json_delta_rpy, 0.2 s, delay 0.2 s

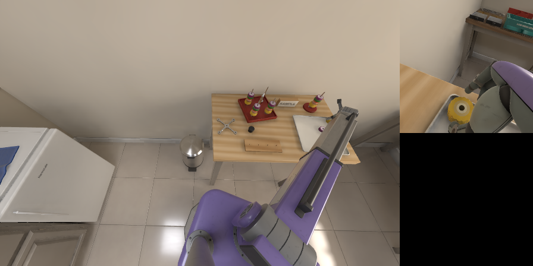R 881 -419 42, 41 15 -90, 35 -94 0, 31, tips 15 13 122, 15 82 123, 6 36 87, -9 31 78, -18 32 70. Base. Camera 20 195 811, 49 19 -85, 36 -93 0

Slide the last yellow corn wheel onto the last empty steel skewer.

{"arm": {"position": {"x": 0.3, "y": 0.1, "z": -1.5}, "grip": 0.27, "thumb": {"thumb_x": 0.1, "thumb_y": -0.9, "thumb_z": 0.8}, "index": {"index_x": 0.1, "index_y": 0.4, "index_z": 0.0}, "middle": {"middle_x": 0.0, "middle_y": 0.8, "middle_z": 1.5}, "ring": {"ring_x": 0.0, "ring_y": 1.0, "ring_z": 2.0}, "little": {"little_x": -0.1, "little_y": 0.0, "little_z": 2.6}}}
